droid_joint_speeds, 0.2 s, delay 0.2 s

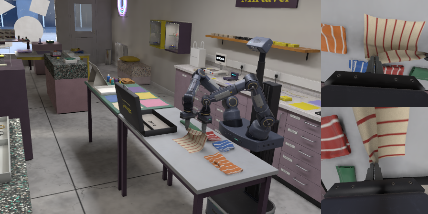R joints 15 44 40 92 -50 68 -48, 498 -139 934, 0 1 -100, 100 3 0, 2. L joints -21 38 2 89 -23 62 37, 486 63 975, 0 0 -100, 3 -100 0, 2. Torso joints 517. Base. Camera 1661 1728 1774, -43 -85 -30, -90 44 4

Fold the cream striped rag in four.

[-0.02, -0.02, -0.05, 0.09, -0.19, -0.25, 0.12, 1.00, -0.08, 0.09, -0.10, 0.05, -0.18, -0.22, 0.14, 1.00, 0.000, 0.000, 0.000, 0.00]
